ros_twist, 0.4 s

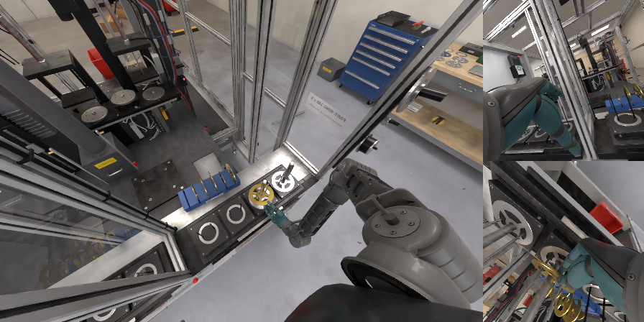R 301 -341 131, 98 -11 14, 13 -9 -99, 0, tips 15 37 125, 21 53 126, 4 52 125, -13 48 121. L 174 183 279, 65 -17 -74, -76 -20 -62, 96, tips 15 12 123, 21 -106 124, 4 -106 125, -13 -107 122. Base. Camera 210 -48 986, 38 -37 -85, -70 -72 0

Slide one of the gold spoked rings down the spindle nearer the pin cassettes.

right_twist: {linear: {x: 0.001, y: 0.000, z: -0.044}, angular: {x: 0.21, y: 0.61, z: 0.01}}
right_gripper: {position: 0.000}
right_thumb: {thumb_x: 0.000, thumb_y: 0.000, thumb_z: 0.000}
right_index: {index_x: 0.000, index_y: 0.000, index_z: 0.000}
right_middle: {middle_x: 0.000, middle_y: 0.000, middle_z: 0.000}
right_ring: {ring_x: 0.000, ring_y: 0.000, ring_z: 0.000}
left_twist: {linear: {x: 0.000, y: 0.000, z: 0.000}, angular: {x: 0.00, y: 0.00, z: 0.00}}
left_gripper: {position: 0.096}
left_thumb: {thumb_x: 0.000, thumb_y: 0.000, thumb_z: 0.000}
left_index: {index_x: 0.000, index_y: 0.000, index_z: 0.000}
left_middle: {middle_x: 0.000, middle_y: 0.000, middle_z: 0.000}
left_ring: {ring_x: 0.000, ring_y: 0.000, ring_z: 0.000}
cmd_vel: {linear: {x: 0.000, y: 0.000}, angular: {z: 0.000}}
